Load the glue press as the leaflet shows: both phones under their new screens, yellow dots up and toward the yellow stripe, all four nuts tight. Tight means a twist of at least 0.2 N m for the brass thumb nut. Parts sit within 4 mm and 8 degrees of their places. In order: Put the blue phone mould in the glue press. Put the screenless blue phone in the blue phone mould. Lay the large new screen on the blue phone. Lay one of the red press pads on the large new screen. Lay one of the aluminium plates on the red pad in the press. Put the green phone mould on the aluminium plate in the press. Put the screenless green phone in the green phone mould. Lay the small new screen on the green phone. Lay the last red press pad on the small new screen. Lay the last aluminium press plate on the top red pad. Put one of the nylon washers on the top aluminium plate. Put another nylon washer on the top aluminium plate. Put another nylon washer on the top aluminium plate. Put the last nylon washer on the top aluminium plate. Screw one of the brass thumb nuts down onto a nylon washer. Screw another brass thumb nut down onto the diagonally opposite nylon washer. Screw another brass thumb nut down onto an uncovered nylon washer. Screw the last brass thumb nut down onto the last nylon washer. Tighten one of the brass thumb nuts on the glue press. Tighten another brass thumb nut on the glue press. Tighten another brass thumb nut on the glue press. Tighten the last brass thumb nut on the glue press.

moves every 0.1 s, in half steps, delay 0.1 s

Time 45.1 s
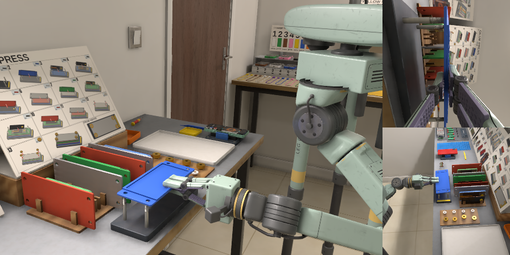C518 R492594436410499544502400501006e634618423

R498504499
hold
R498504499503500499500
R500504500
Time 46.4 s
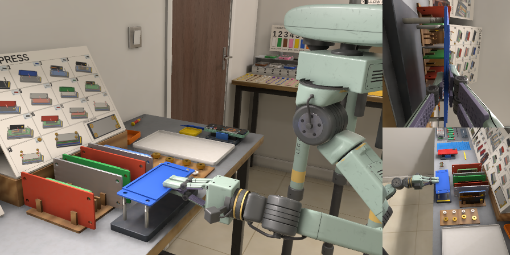C518 R492594436411499545502400502006e633618423

R499504491503500499500
R496504488
R496502486
R499496489
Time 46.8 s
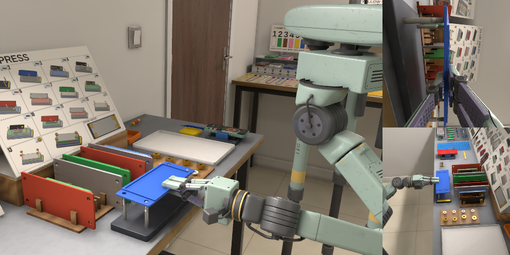C518 R492594436411499546502400501006e632619422

R501494492500498500500
R499494489500500500500
R501496492500504500500
R502500494502502501500
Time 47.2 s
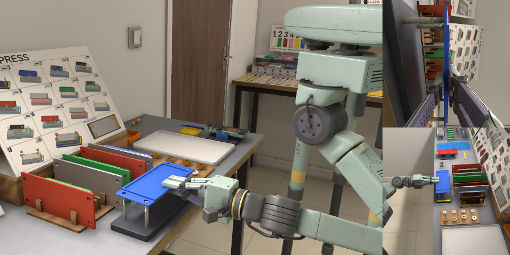C518 R492594436411500547501400501006e632618421

R501502496502500501500
R501504498502496501500
R501504498500492500500
R499504496
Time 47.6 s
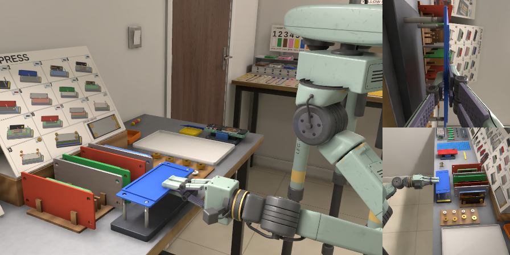C518 R492594436411499546501400500006e633618422

hold
R499504496
R499504496502500501500
R501504498502502501500
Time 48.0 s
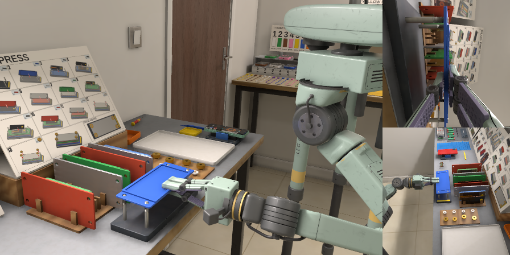C518 R492595436411499545501400500006e633618422

hold
R500502500500502500500
R500502500
R500504500503502499500
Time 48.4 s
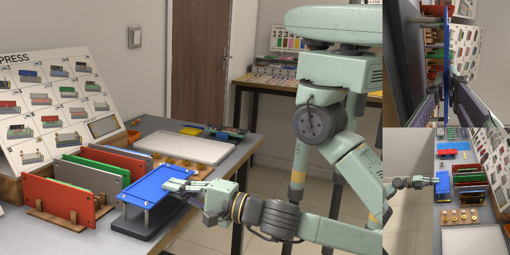C518 R492596436411499546501400500006e633619423

hold
R500502500
R500502500
R500504500502500501500
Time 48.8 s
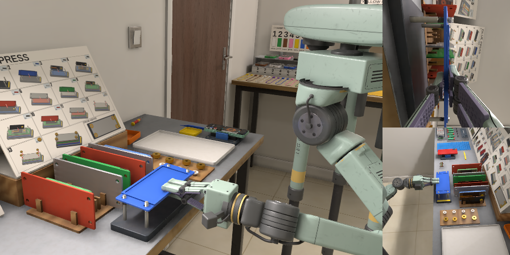C518 R492596436412499547500400499006e632619423

hold
R500502500503500499500
R500502500
R500504500
